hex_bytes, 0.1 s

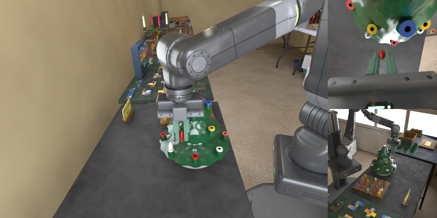R 20 319 399, 0 100 0, 100 0 -9, 13. Base. Camera 478, -5 50 86, 100 9 0

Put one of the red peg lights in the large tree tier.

7F787D866804808801FFF800800800
